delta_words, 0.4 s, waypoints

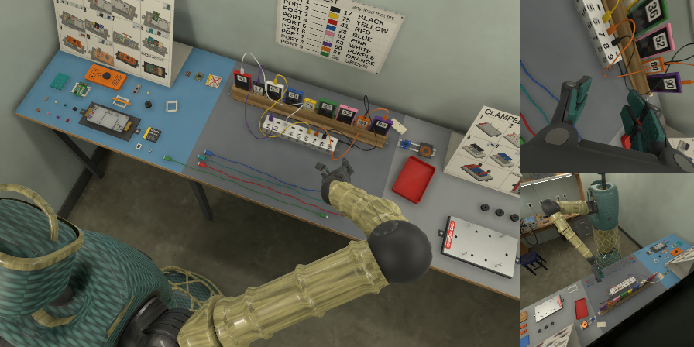R 283 1307 546, 22 75 62, 82 -49 30, 61. Base. Camera 2242, 0 93 38, 100 0 0

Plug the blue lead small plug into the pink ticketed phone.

R right 63 down 10 near 58 tipnear 24 ccw 17 tipright 3 open 1 B500500500
